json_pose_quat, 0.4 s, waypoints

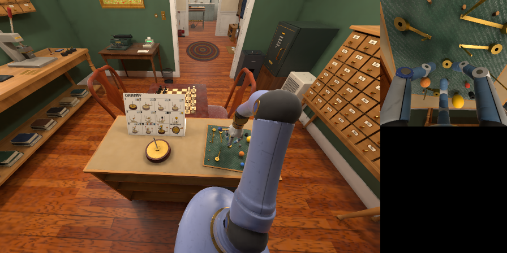R 508 -77 81, -1 1 -100, 88 -47 -1, 37, tips 0 -26 146, 23 13 147, -23 13 147. Base. Camera 19 156 740, 68 4 -74, 6 -100 0
{"arm": {"position": [0.508, -0.077, 0.081], "rotation": [0.007, -0.858, -0.513, 0.000], "gripper": 0.037, "thumb": [0.000, -0.026, 0.146], "index": [0.023, 0.013, 0.147], "middle": [-0.023, 0.013, 0.147]}, "base": [0.000, 0.000, 0.000]}

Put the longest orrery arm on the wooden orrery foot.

{"arm": {"position": [0.518, -0.083, 0.030], "rotation": [0.002, -0.861, -0.509, 0.001], "thumb": [0.000, -0.027, 0.147], "index": [0.023, 0.014, 0.147], "middle": [-0.023, 0.014, 0.147]}}
